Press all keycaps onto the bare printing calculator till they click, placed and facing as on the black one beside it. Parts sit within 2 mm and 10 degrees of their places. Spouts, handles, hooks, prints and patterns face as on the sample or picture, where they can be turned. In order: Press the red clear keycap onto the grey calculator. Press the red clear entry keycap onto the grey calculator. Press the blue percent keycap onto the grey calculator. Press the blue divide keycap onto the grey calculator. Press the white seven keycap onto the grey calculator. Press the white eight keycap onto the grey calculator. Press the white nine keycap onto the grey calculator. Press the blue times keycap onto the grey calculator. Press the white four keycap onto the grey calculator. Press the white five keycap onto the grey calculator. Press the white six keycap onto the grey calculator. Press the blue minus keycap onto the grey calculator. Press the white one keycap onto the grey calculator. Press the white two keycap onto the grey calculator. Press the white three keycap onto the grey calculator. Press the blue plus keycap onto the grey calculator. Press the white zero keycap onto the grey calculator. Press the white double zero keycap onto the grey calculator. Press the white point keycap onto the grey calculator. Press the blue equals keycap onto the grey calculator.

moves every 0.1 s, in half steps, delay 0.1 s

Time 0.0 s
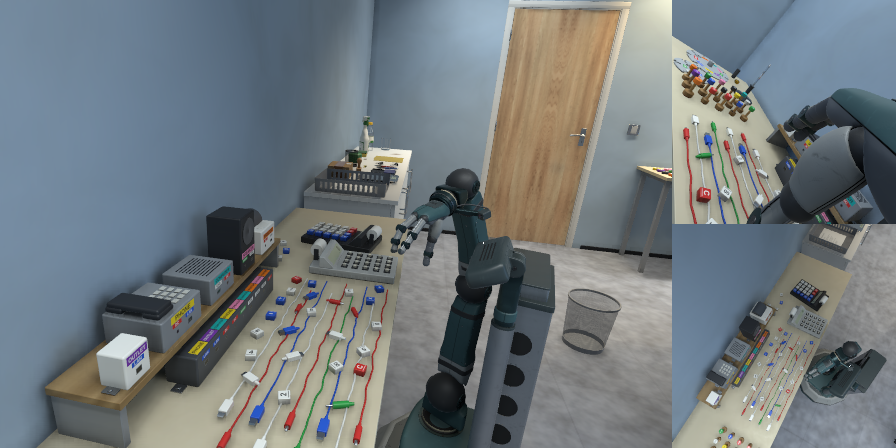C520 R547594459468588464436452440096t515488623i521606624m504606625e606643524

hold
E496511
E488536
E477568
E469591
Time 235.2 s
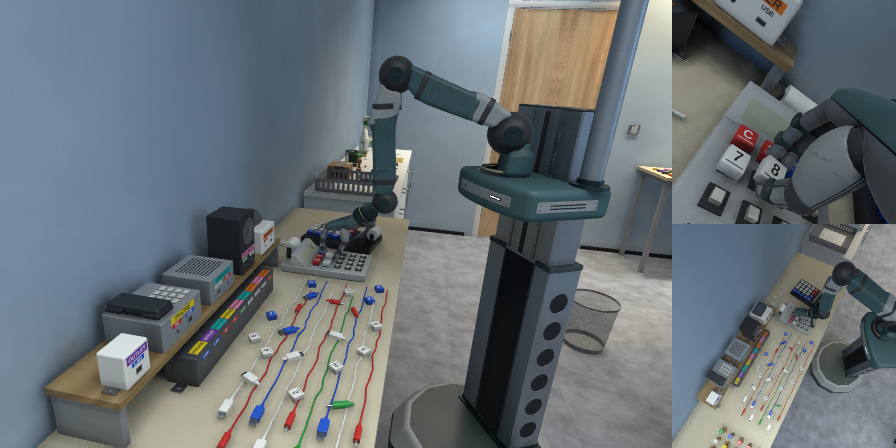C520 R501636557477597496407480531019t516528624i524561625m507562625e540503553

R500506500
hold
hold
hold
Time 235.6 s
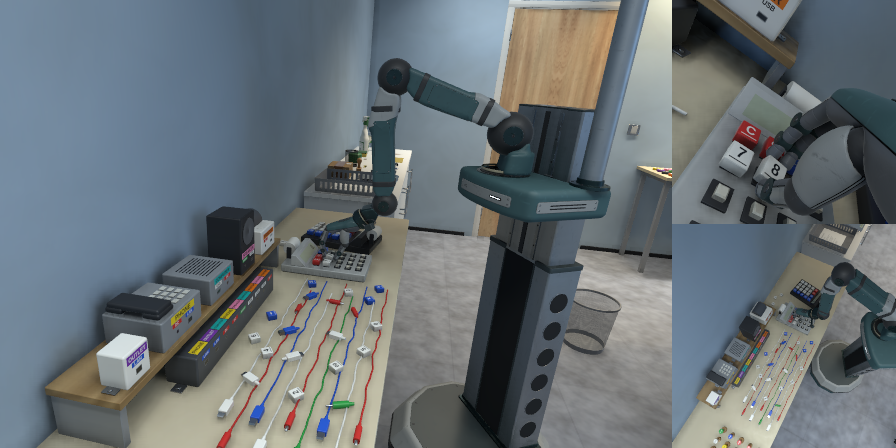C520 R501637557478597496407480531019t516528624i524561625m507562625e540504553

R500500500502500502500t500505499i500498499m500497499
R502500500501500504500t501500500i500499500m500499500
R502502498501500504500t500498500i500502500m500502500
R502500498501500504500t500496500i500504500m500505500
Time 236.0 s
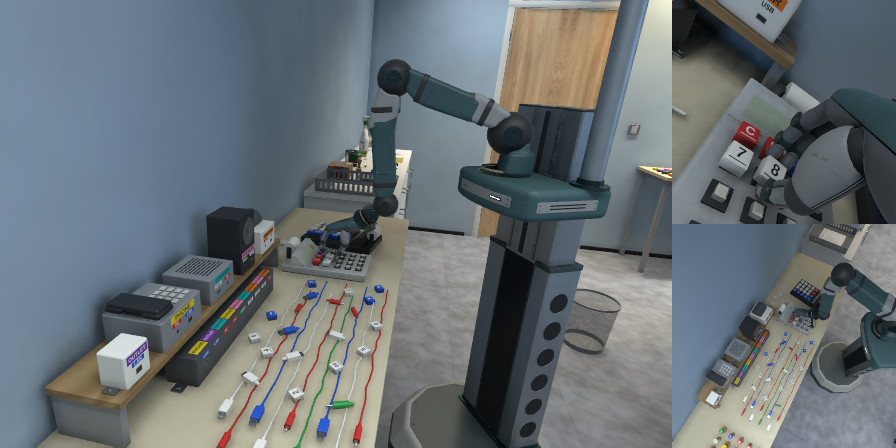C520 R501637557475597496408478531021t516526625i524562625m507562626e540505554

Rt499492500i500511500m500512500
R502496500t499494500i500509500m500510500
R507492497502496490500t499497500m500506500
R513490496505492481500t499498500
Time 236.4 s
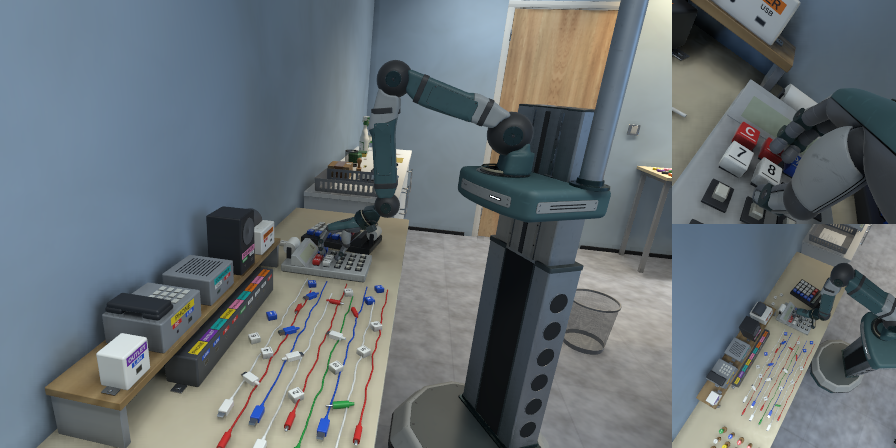C520 R502636556477597497407479530035t516522624i524572625m507573626e540503553

R519490493507486469500t499498500
R522490491506484464500
R515498494504488474500t500501500
R507510497502494486500t500501500
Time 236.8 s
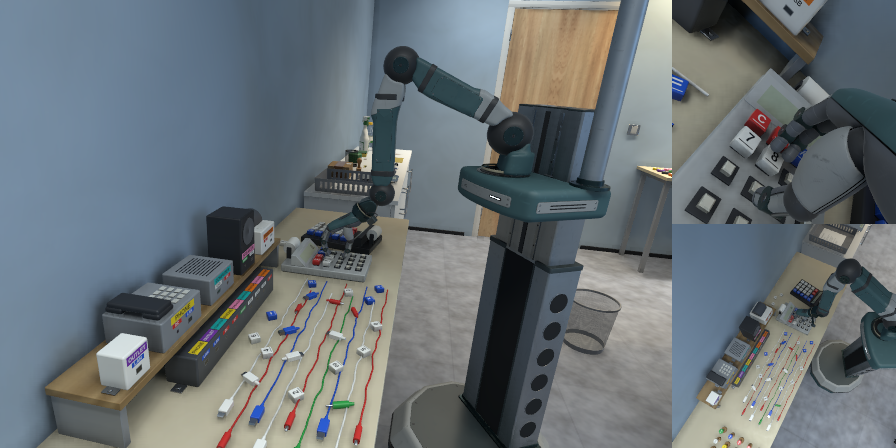C520 R507635555498600500402498520037t515521624i524572625m507573626e544495552

R502522500
R502530500m499500500
R504534501
R504534501
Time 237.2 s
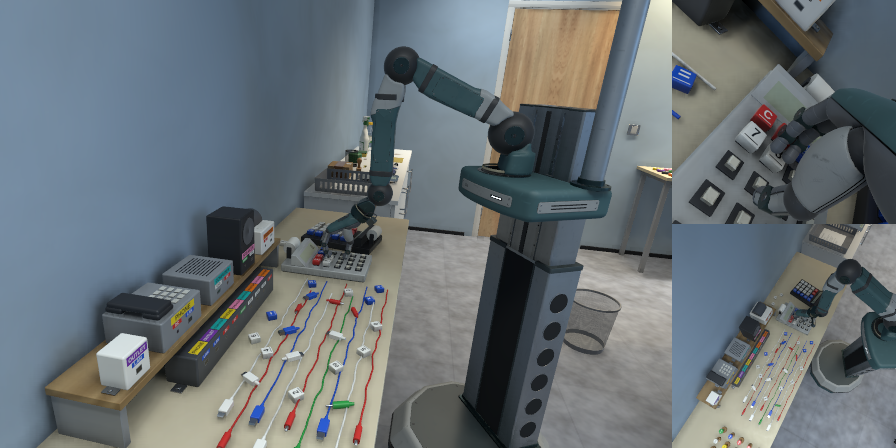C520 R506637555497600501402497519033t515521624i523570624m506570624e543497552

R506534501i501504502m500503502
R508530501m500505503
R508516501i501506503
R508502501i501507503m500506503
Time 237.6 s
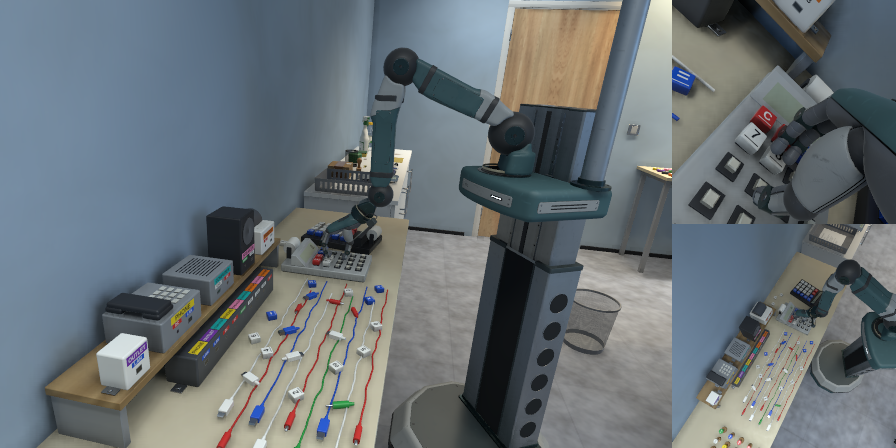C520 R506636555497600500402497519034t515522624i523570624m506571624e543497552

R506494501m500505503
R502488502m500504502
R500488502i501501500m500502501
Ri500498499m500498499
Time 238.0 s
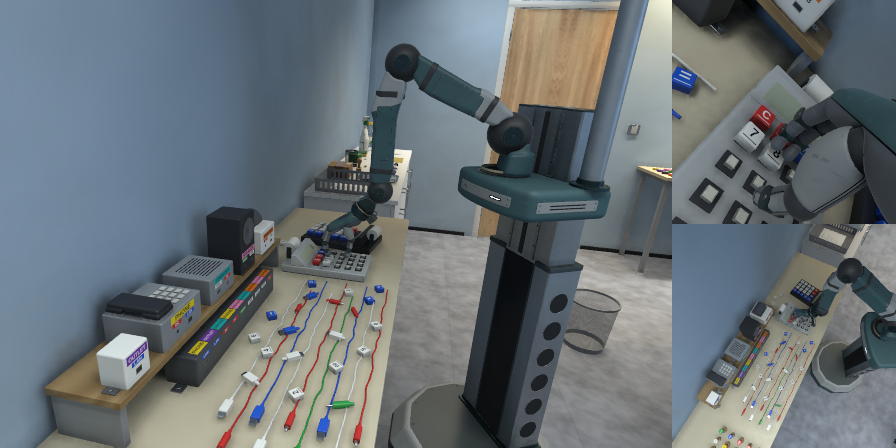C520 R507634555500600500402500519039t515522624i524576627m506576627e545494552

Ri500497499m500497498
hold
R498496502t500494500i500504500m500504499
R491478509500502500500i500505500
R476458521500504500500m500505500
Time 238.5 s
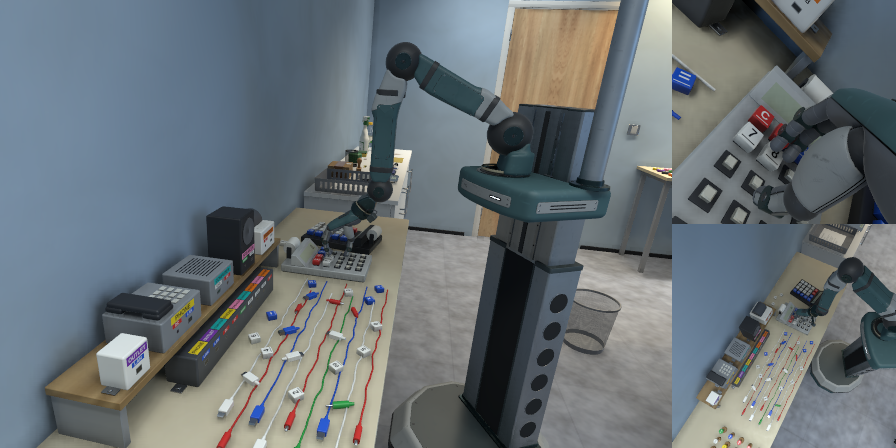C520 R507633555500600500402500519041t515519624i524575626m506575625e546492552

R452446547502506500500
R428446571502510500500
R413466585502510500500
R408488591504510503500
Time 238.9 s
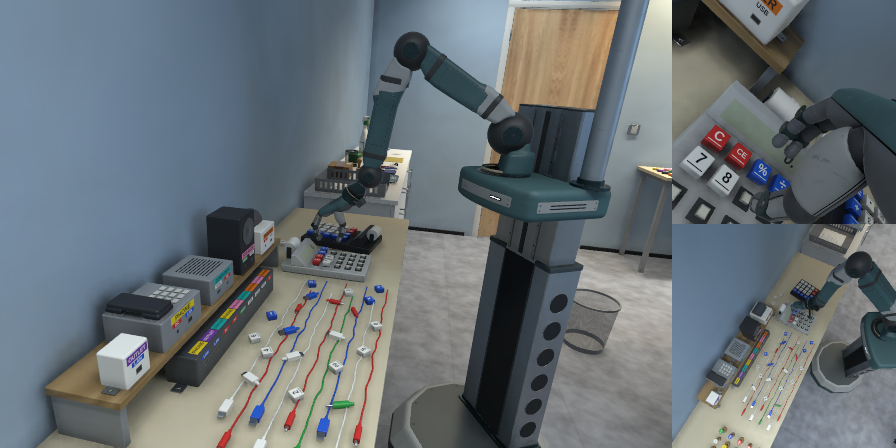C520 R495623567500600501403500525047t515516624i524578626m506578625e550487556

R408500593504508503500
R410506593504508503500
R410528593504508503500
R410552591504506503500
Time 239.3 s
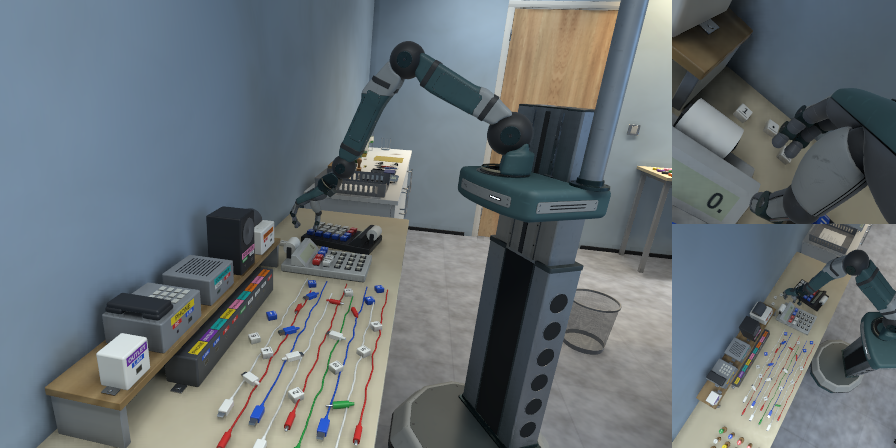C520 R475623586499600503405498531047t515516624i524578626m506578625e546498564

R423576579504504503500
R439586563504504503500
R466568537
R488540514
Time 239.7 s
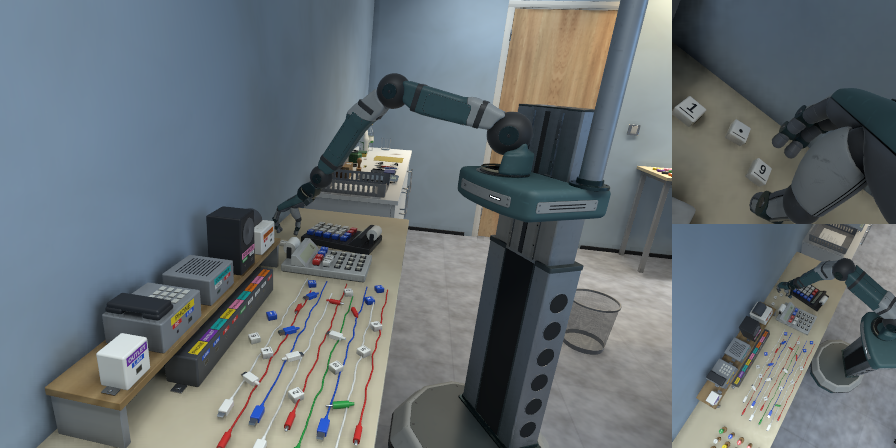C520 R460639601499600505406497534047t515516624i524578626m506578625e541520570

R500518502
hold
R502502500500500500500
R500502500
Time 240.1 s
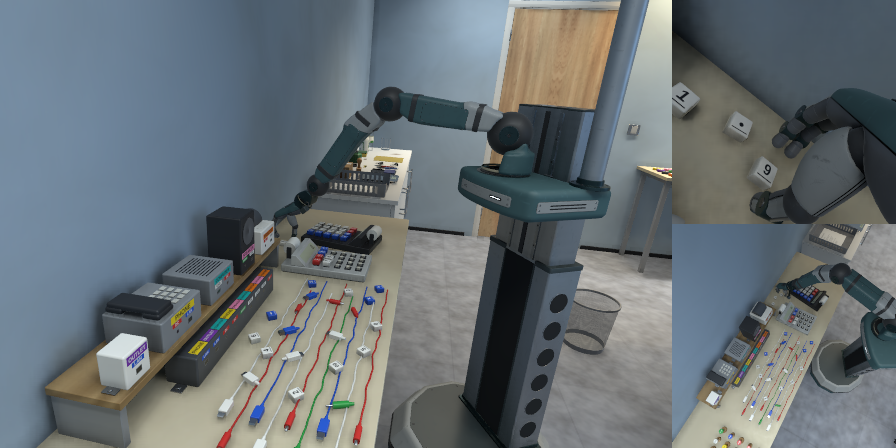C520 R459642602498600506406497534047t515516624i524578626m506578625e540522571

hold
R500502500t500506500i500494500m500495500
R498508500
R496516501t500506500i500494500m500495500
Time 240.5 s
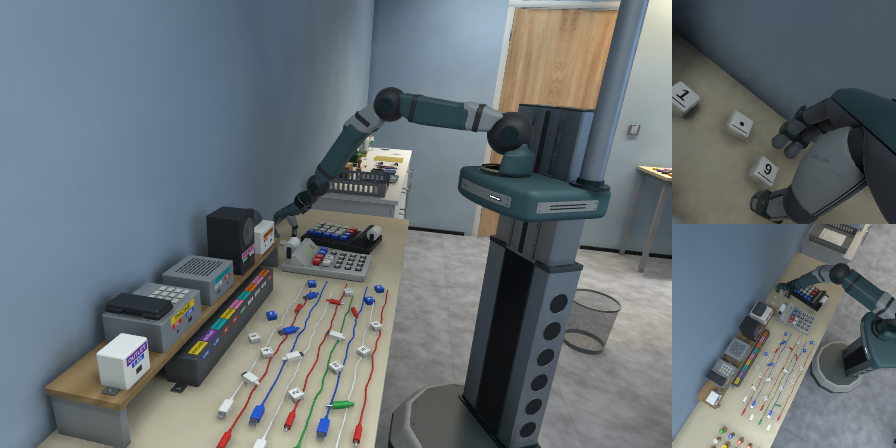C520 R459643602498600505406497534040t515520624i524574626m506575625e540523571

R496520501t500505500i500494500m500495500
R498518502t500504500i500494500m500495500
R498510500t500504500i500494500m500495500
R498502500t500504500i500494500m500495500
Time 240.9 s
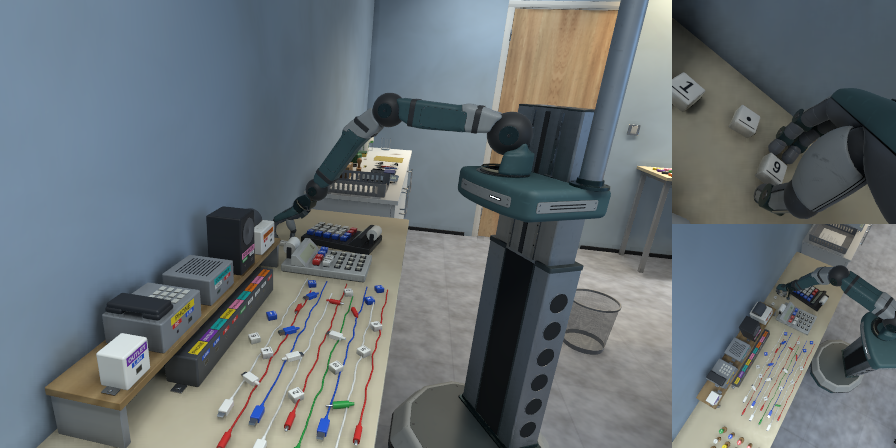C520 R459646602498600505406497534028t515525624i524567626m506569625e540527571

R498500500t500504500i500494500m500495500
R498500502t500504500i500494500m500495500
Rt500505500i500494500m500495500
Rt500500499i499499500m500495500
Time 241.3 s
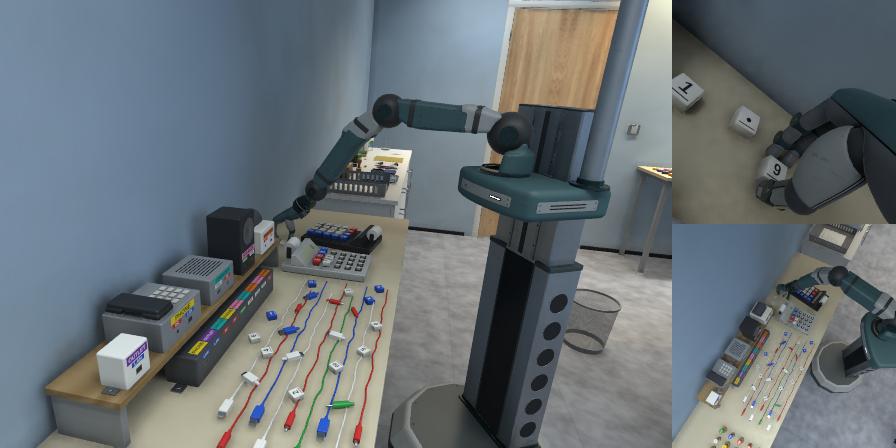C520 R458646602498600505406497534020t515527625i525561626m506564626e540527571

Rt500503499i499497499m500499499
Rt501508498i499495498m500498499
R500498500t501512497i499494498m500498498
R500486498
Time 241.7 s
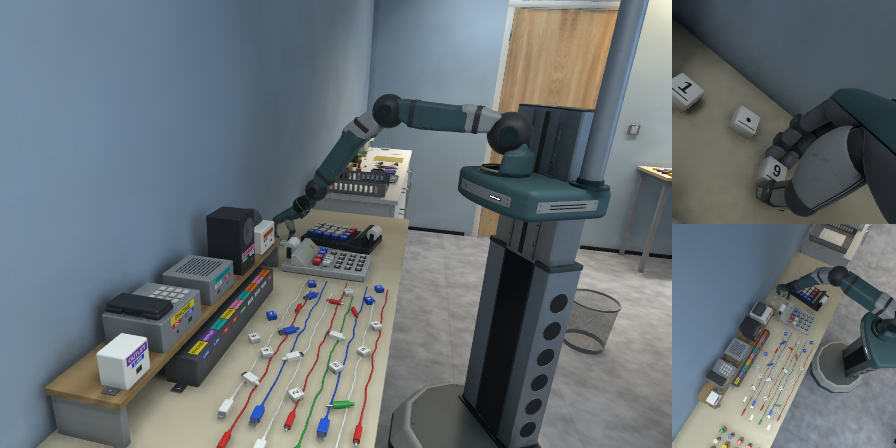C520 R458646602498600505406497534019t515527624i524560626m506563625e540527571

R507468493m500496498
R528432476502498502500t501510498i499494498m500496499
R552406456503496505500
R577414435503494509500
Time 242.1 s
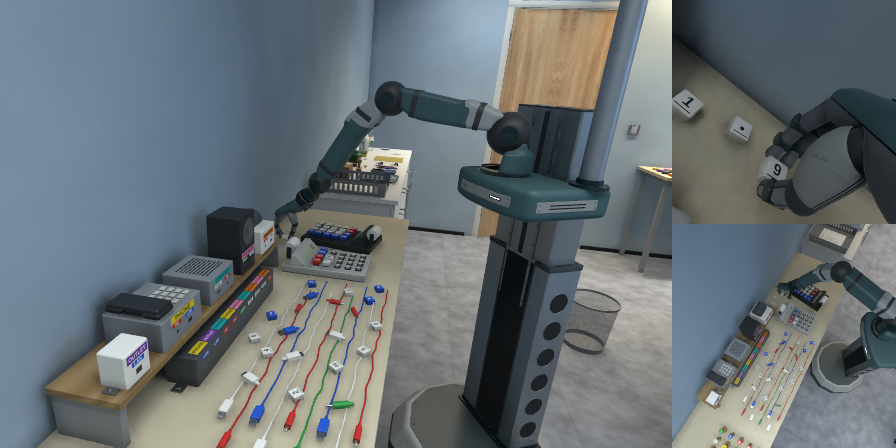C520 R464633598496600507406494533019t515528624i524561626m507563625e542511568

R592444422503494509500
R599474415503492509500
R599492415503490509500
R599500415503490509500
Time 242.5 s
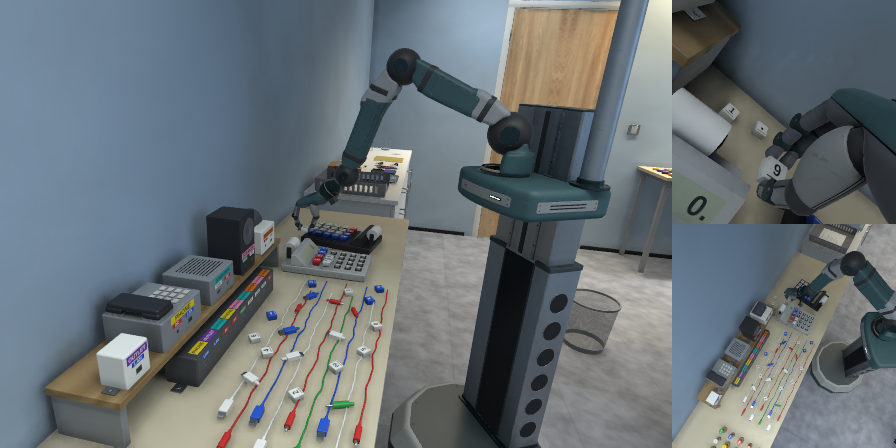C520 R483625581488599509405486527019t515528624i524560626m507563625e547494562

R597504416503490509500
R583520426503490509500
R564536443501492506500
R536544467500494502500
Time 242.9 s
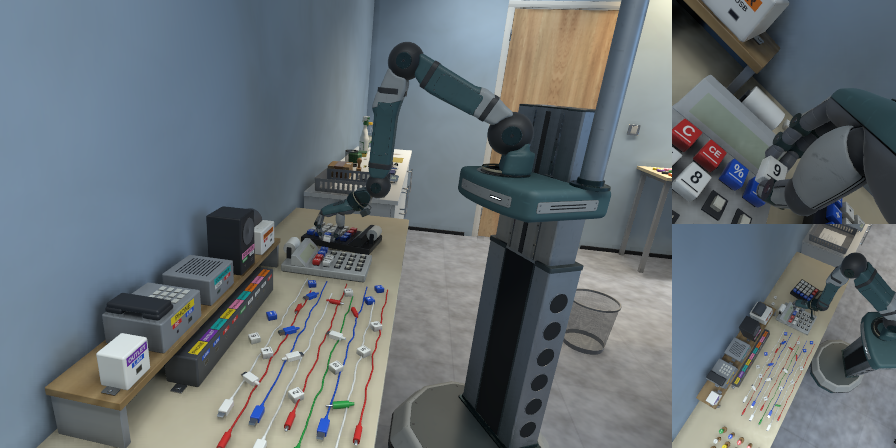C520 R501629566481598510404479520019t515528624i524560626m507563625e545495557

R514542486
R503526494
R500508498
hold
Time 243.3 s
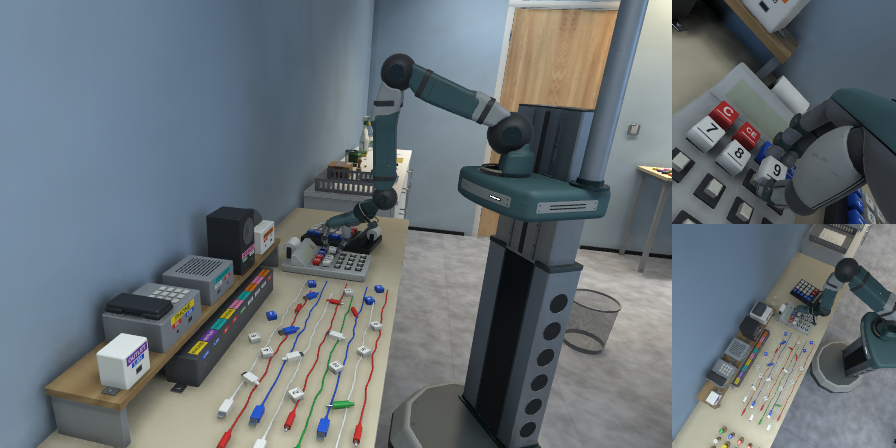C520 R503635564481598510404480519019t515528624i524560626m507563625e542501557

hold
R500502502485514504500
R501504504474526508500
R501510504481520507500
R502514502491508503500
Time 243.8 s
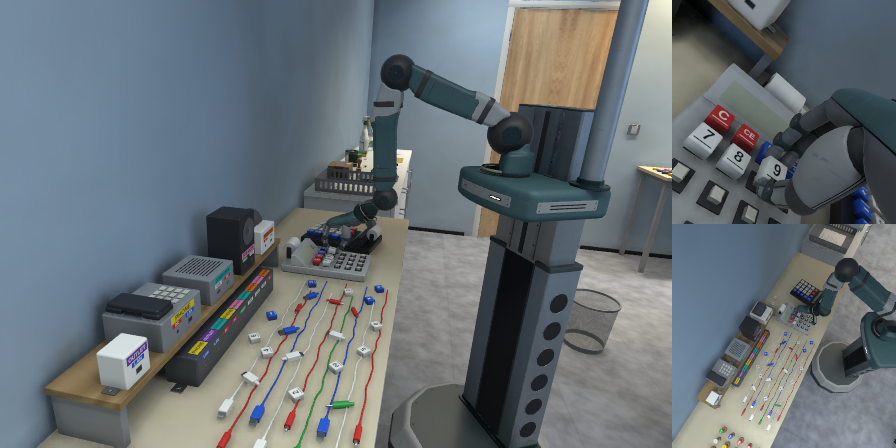C520 R503635564478598501408479532019t515528624i524560626m507563625e542502558

R502512500
R502506500
hold
R500502500
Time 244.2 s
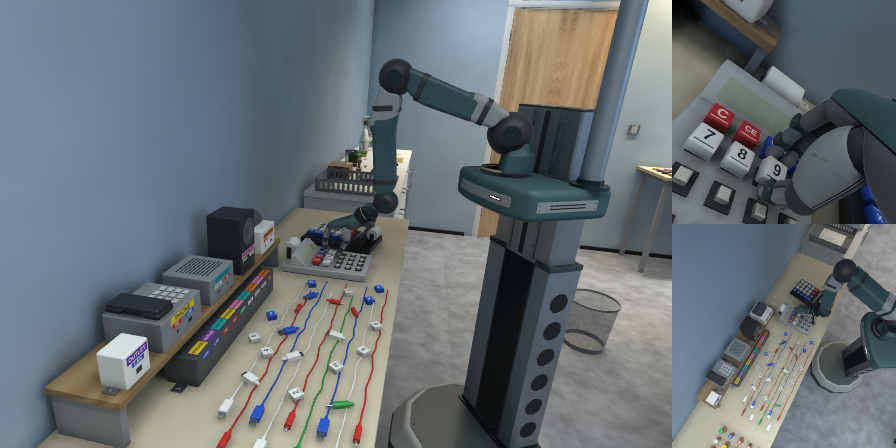C520 R503637564478597500408479534019t515528624i524560626m507563625e541504558

hold
R500500500
Rt502508498i499496499m499497499
R500500500500500502500t501503500i500499500m500499500
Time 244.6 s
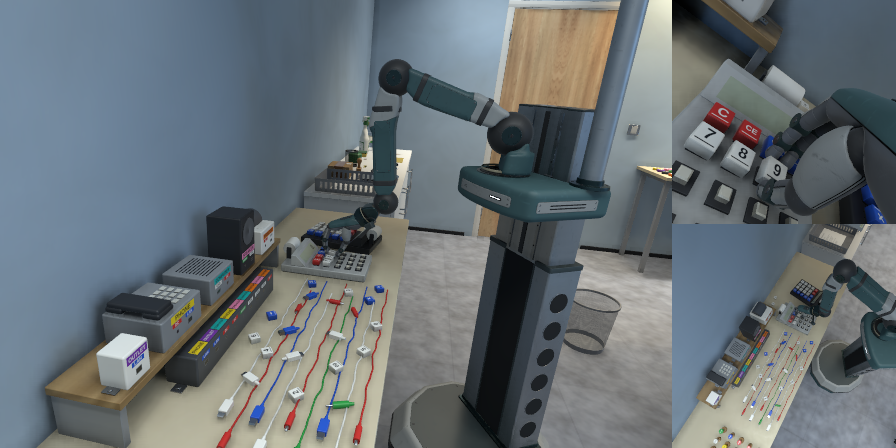C520 R503637564478598500408479534019t515528624i524560626m507563625e541504558

R502500500501500504500t500499500i500501500m500501500
R502500500501500504500t500497500i500503500m500503500
R502500500501500504500t500495500i500505500m500505500
R500498500t500492500i500512500m500509500
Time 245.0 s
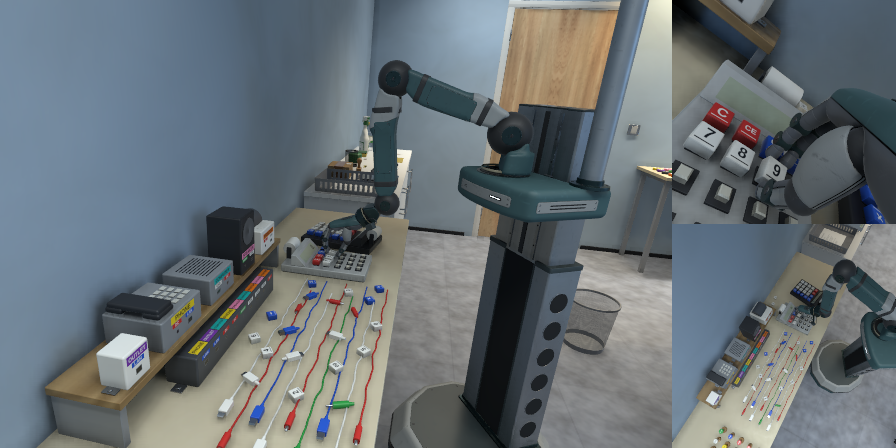C520 R503637564475597500409477534023t515526625i524563626m506565625e541505559

R502494498500500500500t500496500i500509500m500507500
R507490497500498490500t500496500i500508500m500504500
R513490496501494480500i500502500
R519490493501490470500
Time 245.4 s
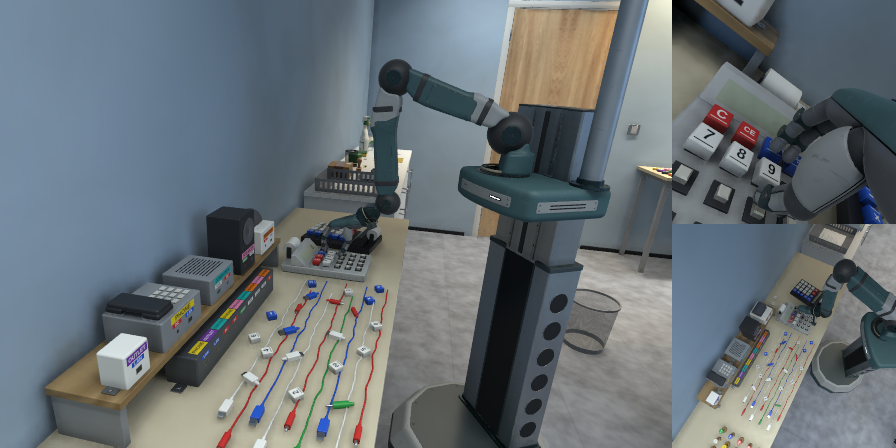C520 R504636564479598500408481533036t515521624i524573626m506572625e543501558

R522492491501488466500t500500499i500499500
R515498494500490474500t500501500
R507510497500496486500
R500522500
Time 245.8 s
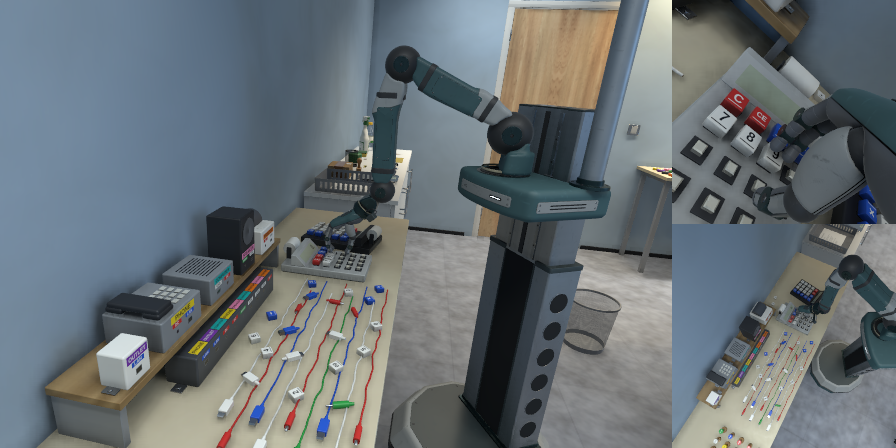C520 R509635563499600500404499526036t515521624i524572626m506572625e545495557

R500530500
R504534501i500501500
R506536499i500503501m500503501
Ri500504501
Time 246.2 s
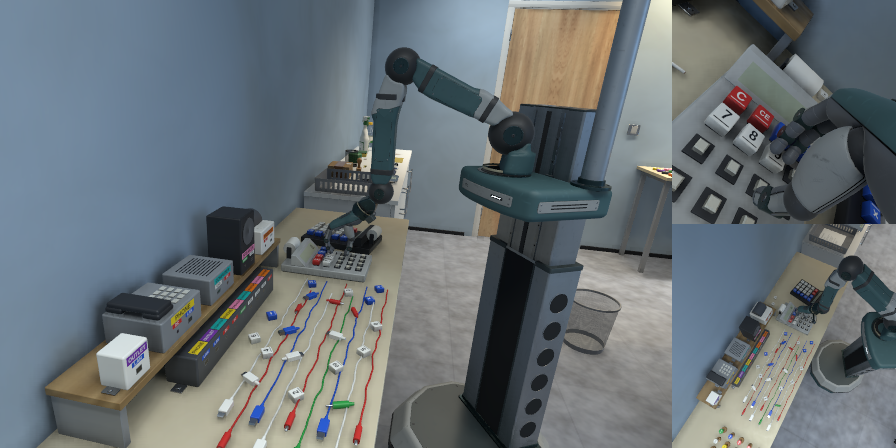C520 R508636563497600501404497526033t515521624i524569624m506569624e544497557

R508530499i500506502m500505502
R508518499m501505503
R506502499i501506503m501506503
R504494501i501506502
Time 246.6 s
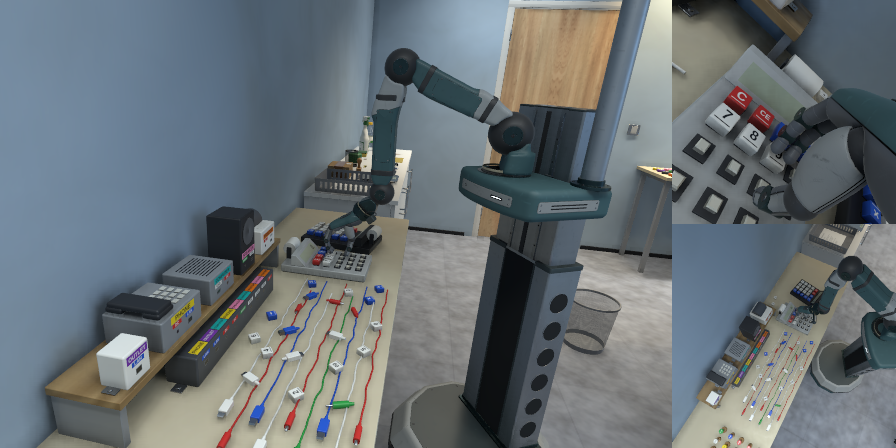C520 R508636563497600500404497526035t515521625i523571625m506572625e545496557

R502488500
R500488500i500501500
Ri500497499m500498499
Rm500497499
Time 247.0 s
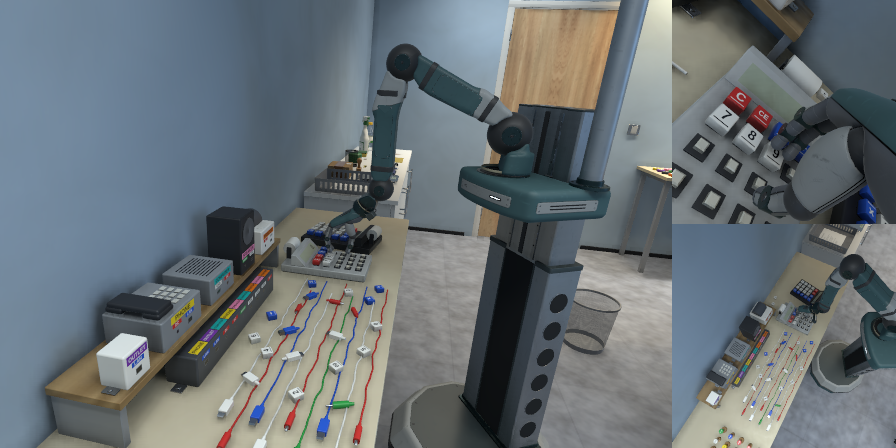C520 R509634563500600500403500526039t515521624i524576626m507575627e546494557

R498500500500500500500
Ri500499500
R500500500
R503494496500498500500t500494500i500505500m500506500
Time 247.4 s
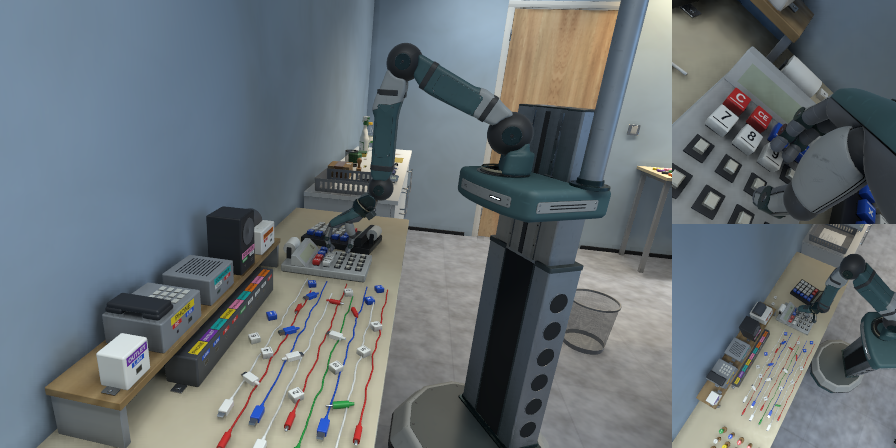C520 R509634563500600500403500526036t515521624i524573625m507573626e546494556

R506484485500496500500
R517480460502488500500i500505500
R528490426504478501500
R538498401504470501500
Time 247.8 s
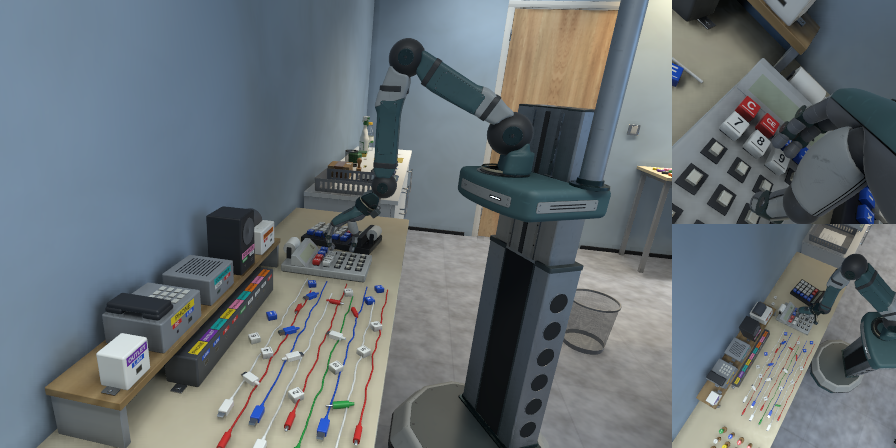C520 R512631554500600502402499517047t515516624i524578625m507579626e547491551

R542500387506464501500
R545500384506460501500
R546502380504460501500
R546502380504458503500
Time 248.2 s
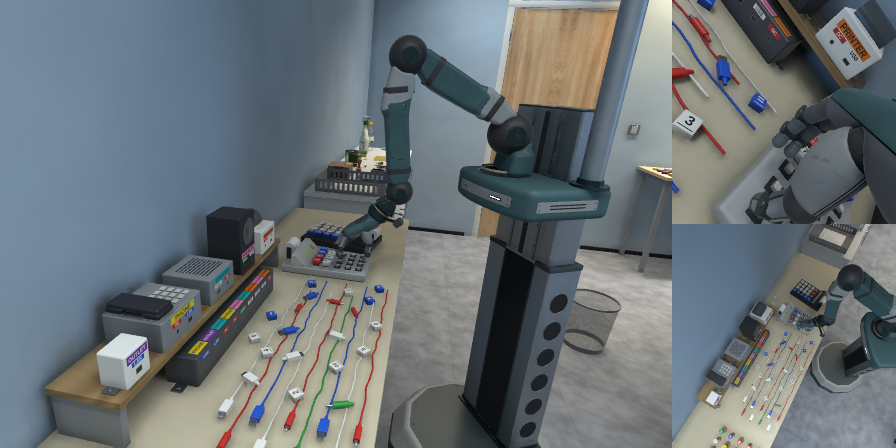C520 R521631531498600506401498489048t515515624i524578625m507579626e545491535

R548504378504456503500
R544516390504460503500
R535540410502468500500
R522552439500478500500
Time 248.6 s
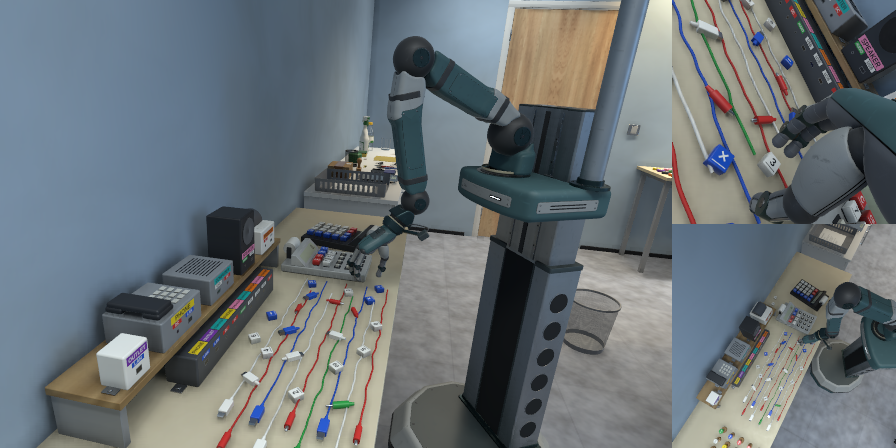C520 R530635509494600508408497461048t515515624i524578625m507579626e545496516

R511548467500488500500
R506530487
R503512496
R500502498
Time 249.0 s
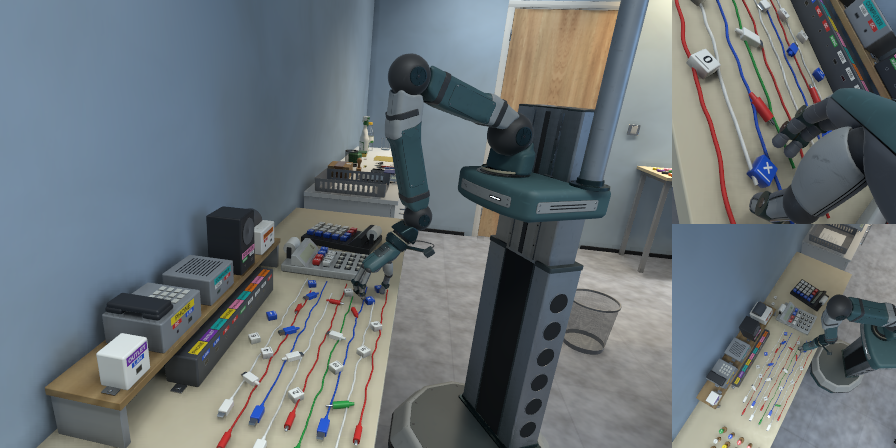C520 R531642505494600508410497457048t515515624i524578625m507579626e543503512

hold
hold
R496508499t500507500i500495500m500494500
R494516499
R496520499i500495500m500494500
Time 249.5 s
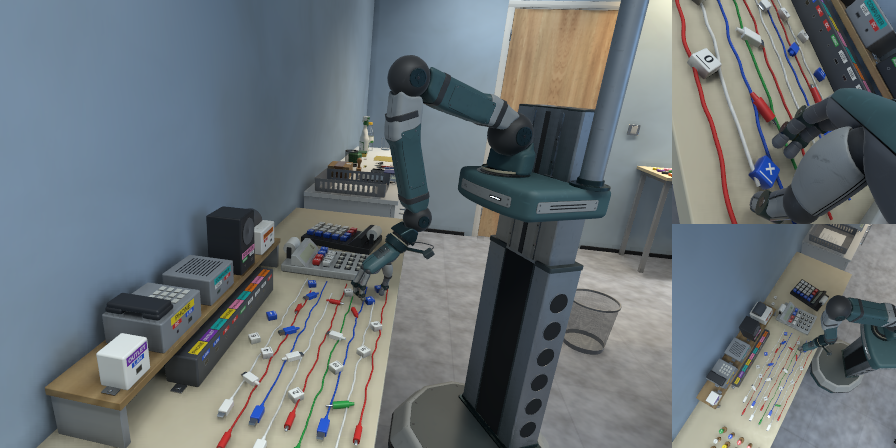C520 R531644505494600507410497457040t515520625i524575626m507575626e542505512

R496518499t500505500i500494500m500494500
R498510500t500504500i500495500m500494500
R498504500t500504500i500494500m500494500
Rt500504500i500494500m500494500
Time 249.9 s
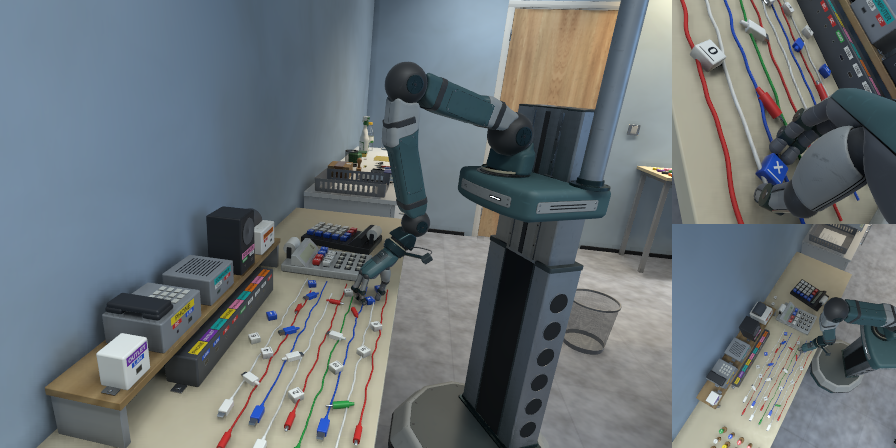C520 R530646505494600507410497457028t515525625i524569626m507568626e541508511

R498500500t500505500i500494500m500494500
Rt500505500i500494500m500494500
Rt500505500i500494500m500494500
Rt500503499i499498499m500498499
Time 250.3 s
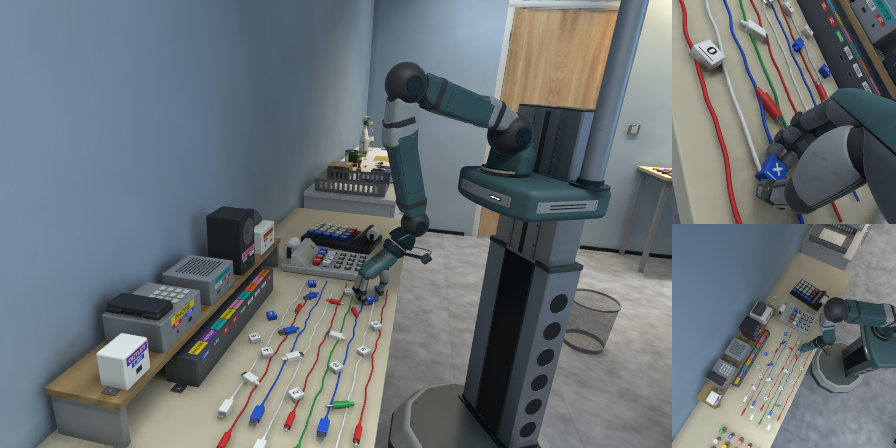C520 R530646505494600507410497457020t515527625i524563626m507562626e541508511

Rt500507498i499498499m499497498
R500498500t501511496i499497498m499496497
R497482504t501511497
R494462511500504502500i499495498m500495498
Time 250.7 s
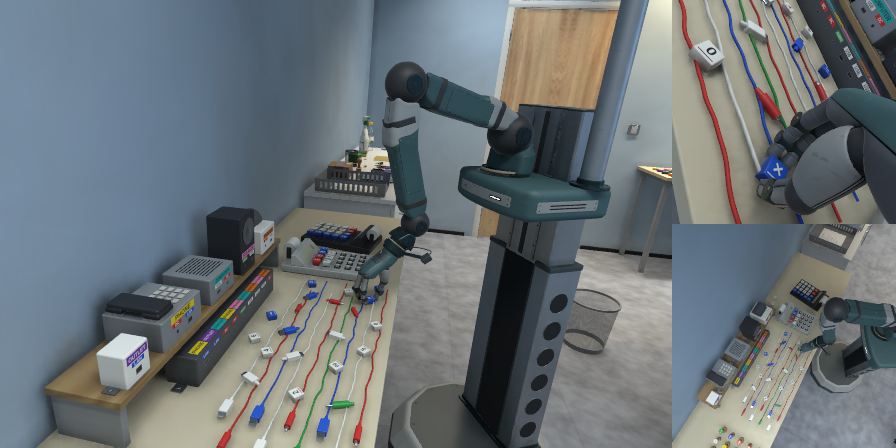C520 R530645505494600508410497457019t515529624i524563625m506562625e542506512

R485438540499514504500i499494499
R474428571499524506500
R464448598499530506500
R460480613499534508500
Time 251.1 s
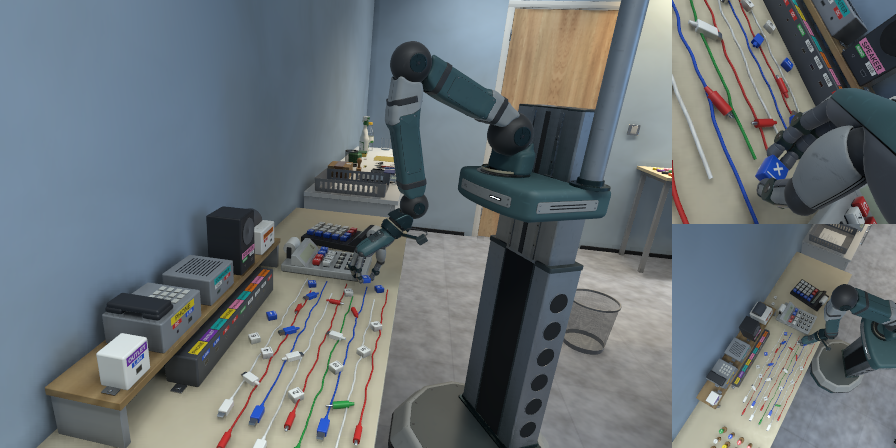C520 R525632518491599507405493471019t515529624i524563626m507562625e544494524

R457496619501536508500
R456500621501534508500
R456500623501534508500
R458502623503532509500
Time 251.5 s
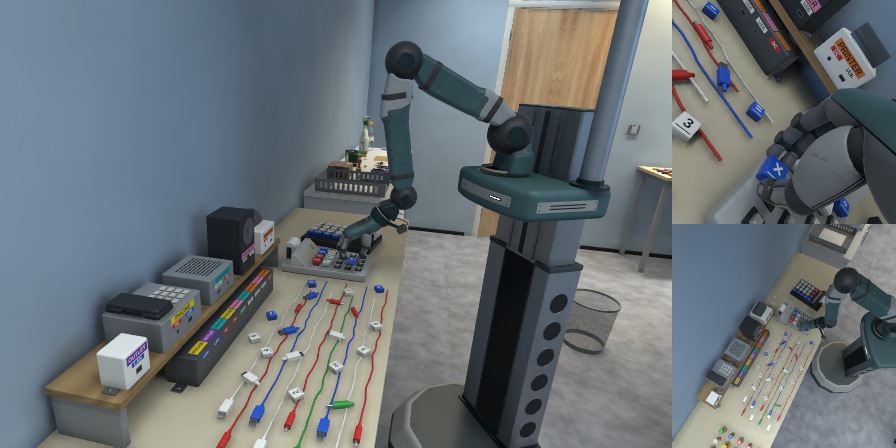C520 R515631542487599510401488496019t515529624i524563626m507562625e543495543

R456502623502530511500
R459502617503528509500
R466500600503522507500
R473502579503516507500
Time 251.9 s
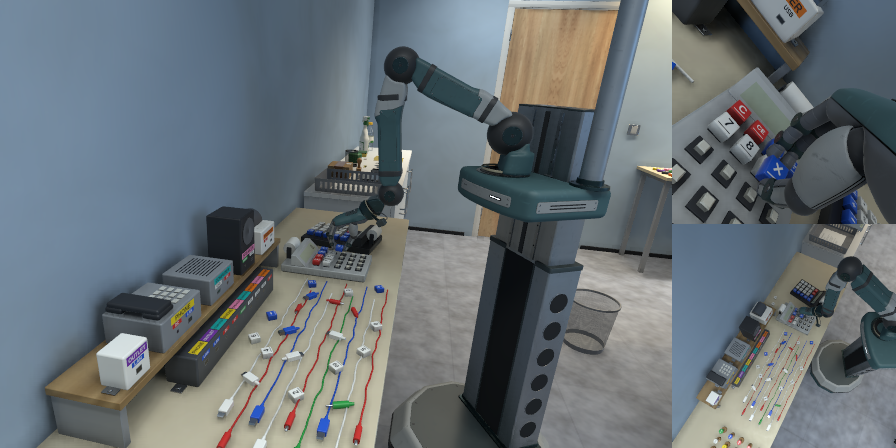C520 R507632566484598514403482515019t515529624i524563626m507562625e545497558

R484512546
R495522519502504502500
hold
R502506502
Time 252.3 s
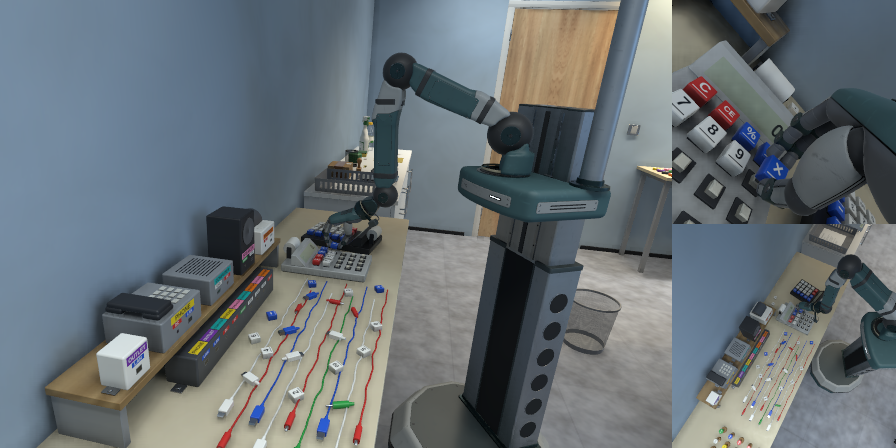C520 R504635572483597515404480519019t515529624i524563626m507562625e544500562

hold
hold
R498502498502498498500
R498504498
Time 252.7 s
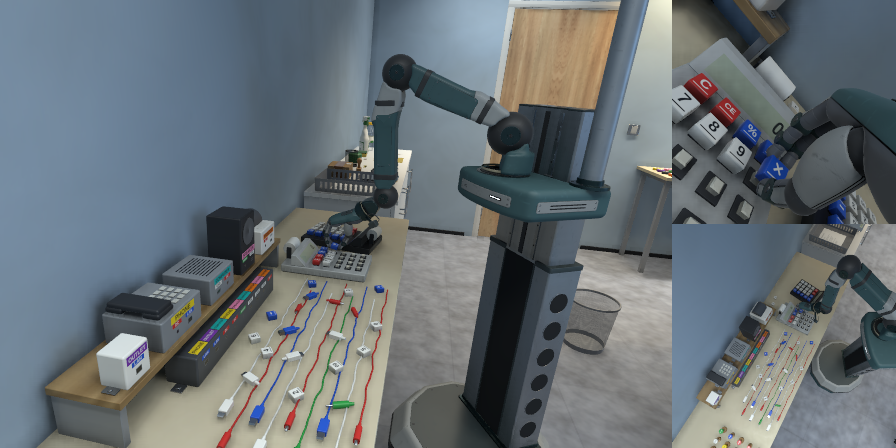C520 R504635572483597516404480519019t515529624i524563626m507562625e544501562

R500510498502498500500
R500514498
R500512500
R500506500
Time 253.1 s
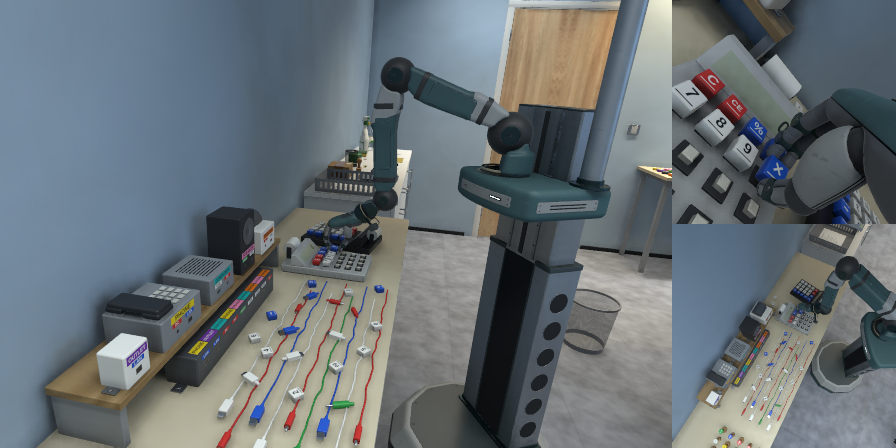C520 R504637572483597516404480518019t515529624i524563626m507562625e543503562

R500502500
Rt500510498
hold
hold
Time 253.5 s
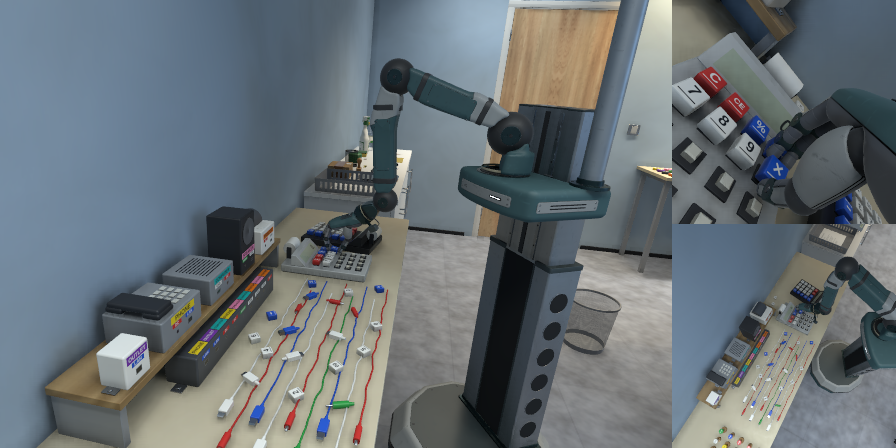C520 R504637572483597516404480518019t515528624i524562626m507562625e543503562

Rt500505499i500498499m500498499
R502500500501500504500t501500500i500501500m500499500
Rt501498500i500503500m500502500
R502500498501500504500t500496500i500504500m500504500
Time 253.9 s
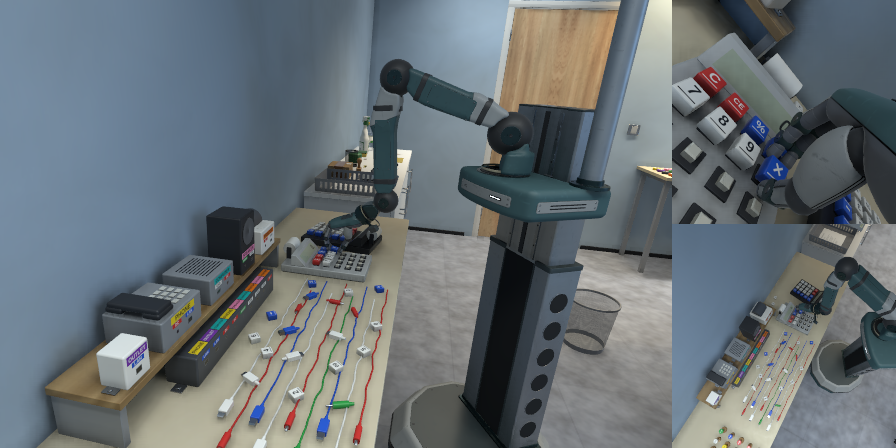C520 R504637572481597517404478517021t515527625i524564626m507563626e542504562

R502498498t500492500i500510500m500511500
R502494500t500493500m500509500
R506490499493504493500t500495500
R514490498484510485500
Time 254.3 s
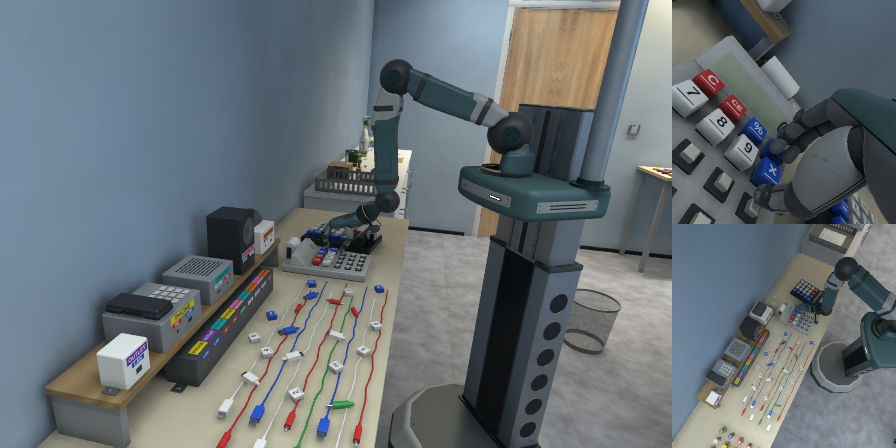C520 R505636572482597516404479519035t515523624i524573626m507572625e543503562

R521490497478516476500t500497500i500500499
R523490498474518474500t500499500i500499500
R514498498483514481500t500501500
R506510499491506491500
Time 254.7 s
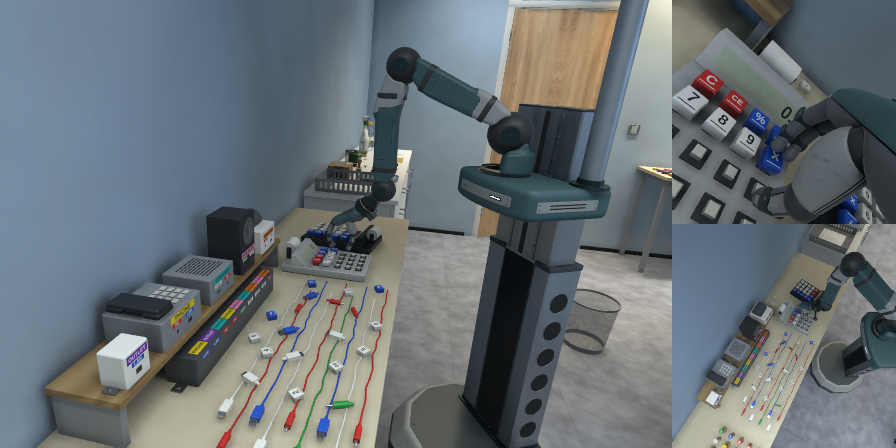C520 R510635570498600501405498532037t515520624i524573625m507573625e547495562

R502522500497502495500
R502530500
R504534501m500501501
R506534499
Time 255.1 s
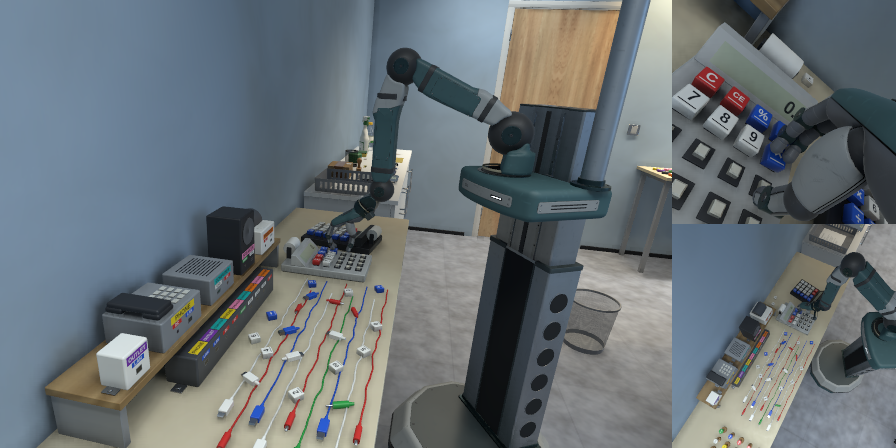C520 R509636571497600501406497533034t515521624i523570624m506570624e546497562

R506534499
R508530499i501504502m500504502
R508516499i501505502
R508502501i501506502m500505503
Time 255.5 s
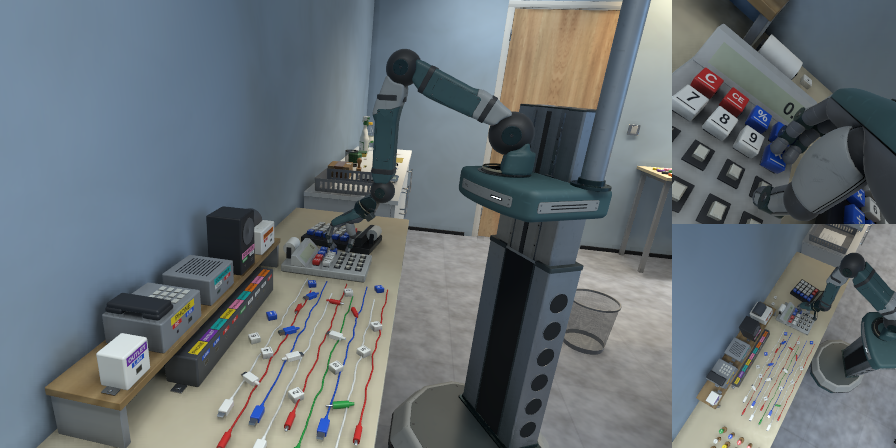C520 R509636570497600501406497533034t515521624i523571625m506571624e546497562

R506494501i501505502m500504502
R502488500
R500488502i500499500
Ri500497499m500499499
